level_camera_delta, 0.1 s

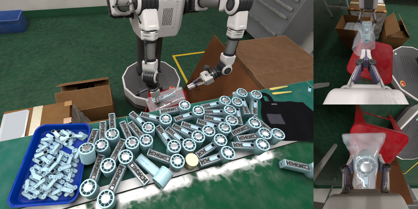R 45 791 613, 20 98 6, -32 0 95, 55. L 240 721 671, -83 49 -26, -30 0 95, 0. Camera 1398, 5 80 59, 100 -6 0

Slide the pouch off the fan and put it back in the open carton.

R500500500500500500491 L483515495498500505501
